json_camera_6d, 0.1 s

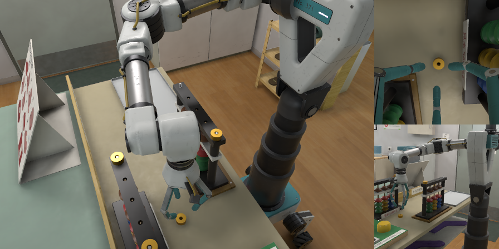R -13 218 746, 0 70 72, -99 -10 10, 51, tips 0 -32 200, 28 16 199, -28 16 200. Base. Camera 765, 0 -70 -71
{"arm": {"position": [-0.013, 0.218, 0.746], "rotation": [-0.146, 0.710, -0.689, -0.989, -0.102, 0.104], "gripper": 0.051, "thumb": [0.000, -0.032, 0.200], "index": [0.028, 0.016, 0.199], "middle": [-0.028, 0.016, 0.200]}, "base": [0.000, 0.000, 0.000]}

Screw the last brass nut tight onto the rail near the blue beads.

{"arm": {"position": [-0.017, 0.244, 0.767], "rotation": [-0.007, 0.711, -0.703, -1.000, -0.007, 0.002], "gripper": 0.051, "thumb": [0.000, -0.032, 0.200], "index": [0.028, 0.016, 0.199], "middle": [-0.028, 0.016, 0.200]}, "base": [0.000, 0.000, 0.000]}
